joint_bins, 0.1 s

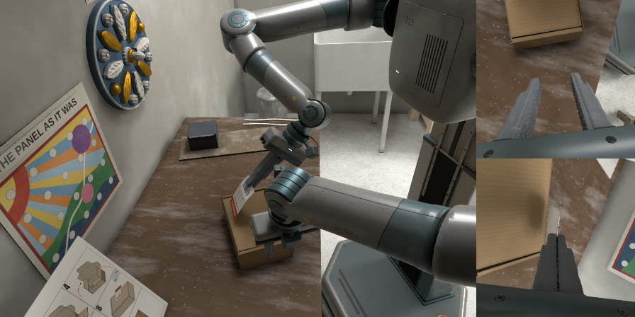R joints 89 12 -121 126 33 -92 38, 566 -27 187, 70 -3 -72, 71 -3 70, 0. L joints 88 50 -104 108 94 -61 -36, 565 210 186, -1 -31 -95, -100 2 0, 43. Torso joints 828. Base. Camera 709 668 820, -13 -78 -61, -97 24 -10

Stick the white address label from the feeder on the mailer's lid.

128 128 128 128 128 128 128 0 128 128 128 128 128 128 128 86 128 128 128 128
